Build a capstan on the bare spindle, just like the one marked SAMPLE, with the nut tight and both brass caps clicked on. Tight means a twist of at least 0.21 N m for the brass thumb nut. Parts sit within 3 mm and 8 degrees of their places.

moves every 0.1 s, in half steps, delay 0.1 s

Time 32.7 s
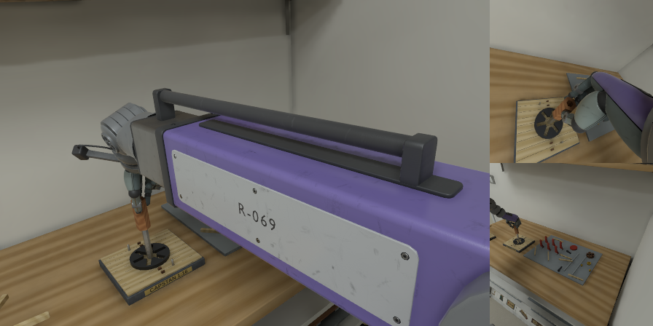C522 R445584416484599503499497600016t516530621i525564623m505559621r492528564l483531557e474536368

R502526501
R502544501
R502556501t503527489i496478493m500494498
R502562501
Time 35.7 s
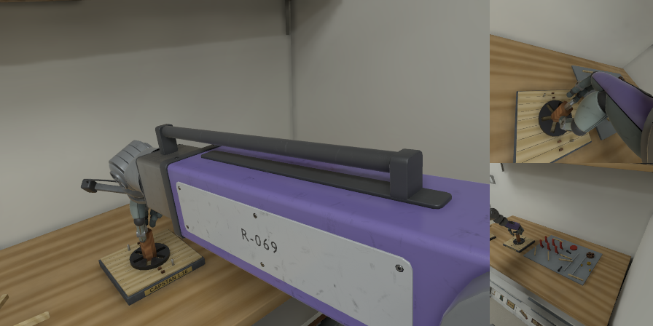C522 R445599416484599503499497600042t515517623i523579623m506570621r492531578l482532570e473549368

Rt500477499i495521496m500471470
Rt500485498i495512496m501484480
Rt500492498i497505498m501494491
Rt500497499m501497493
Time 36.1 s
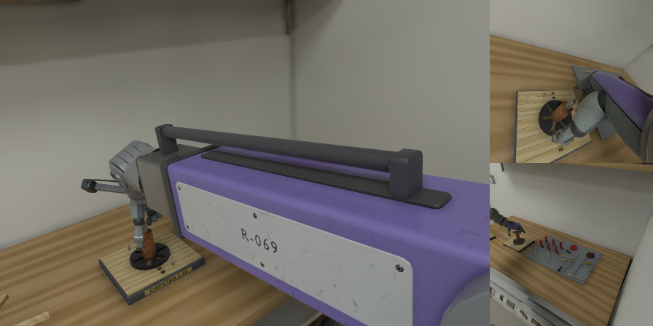C522 R445599416484599503499497600064t515492623i516603619m506539593r492531578l482532570e473549368

hold
R503496499t500503500i500497501
R504490502t500507500i500494502
R504478502500498500500t500509500i500492502
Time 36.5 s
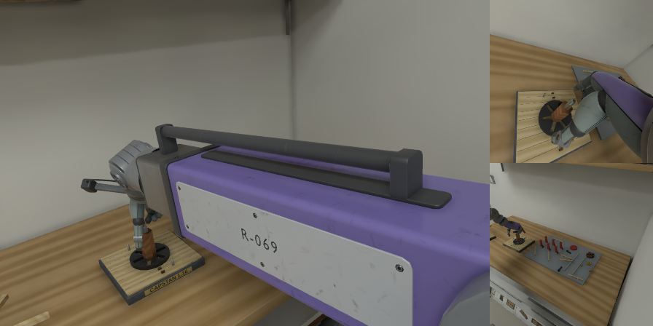C522 R445599416484599503499497600062t515492622i516602619m506536587r492531578l482532570e473548368

R505466504500496500500t500510500i500491502
R509456513501494498500t500511500i500491502
R516452527499488497500t500511500
R525464542500480496500t500510500i500495501
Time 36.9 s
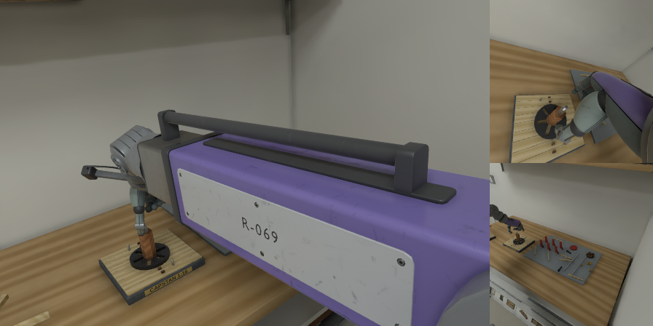C522 R446592418485599503496497600043t515505622i516591622m506536587r492531578l482532570e474544369

R532484554500474496500t500508500i500493501
R540506562501472494500t500506500i499491501
R541516563501470494500t500504500i499490500
R544518562502470492500t500504500i500489500
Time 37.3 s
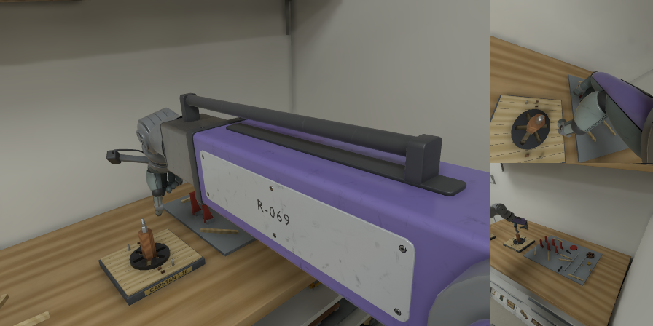C522 R452590429489599500479498598029t515515622i515582623m506536587r492531578l482532570e481540380

R545518560502472492500t500504500i500491500
R547518559501472494500t500506500i500491500
R547518559503472495500t500506500
R548518558503472495500t500507500i500495500
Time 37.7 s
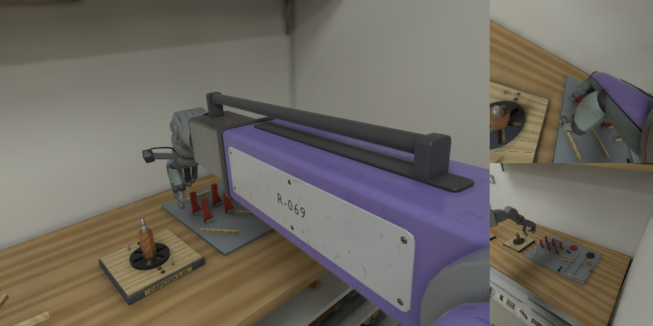C522 R461594441494600498459499591017t515521622i515570623m506536587r492531578l482532570e489543394

R548518553503472493500t500503500
R546516548503474495500t500504500
R541514539503478495500t500503499i500497499
R532510530502484496500t501511497i502489498m500499498r500499497l501500499
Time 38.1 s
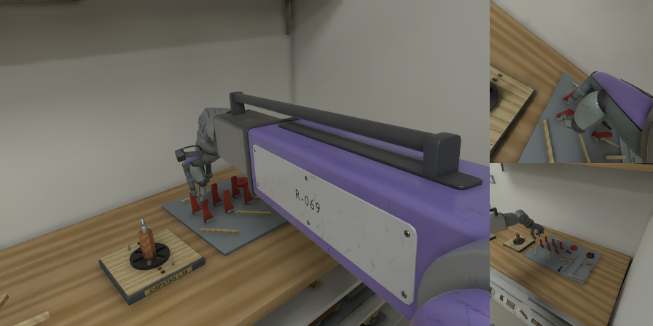C522 R470598451498600499443500582010t515526622i515566623m506536587r492531578l482532570e498546406

R520506518501490498500t500502500i500501500m499500500r499500500l500500501
R511502510503494499500t500506499i500497500m500500499r500500499l501500500
Rt501514495i502488497m500499496r500499496l501500497
R504498502t502523490i504477492l502499496
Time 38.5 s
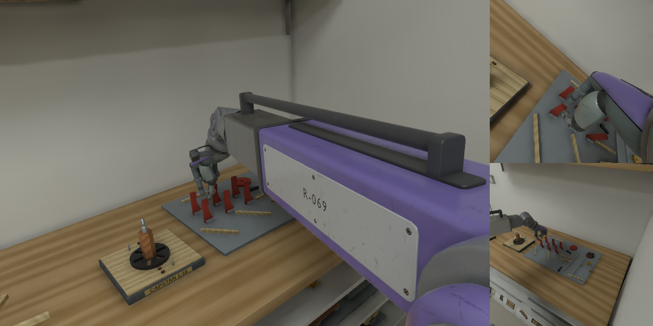C522 R474600455500600500437500578000t516533621i516561622m506536586r491531577l482532570e502547412

Rt499493502i499508501m500501502r500500501l500501502
Rl500501502
Rl500501502
Ri499505501l500500502
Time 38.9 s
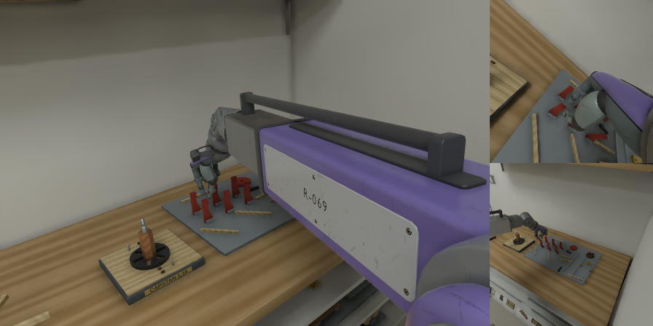C522 R474600455500600501437499578000t515534620i516561622m506536585r491531577l482532569e503548412

Rl500500502
hold
hold
hold
R499508497498502499500
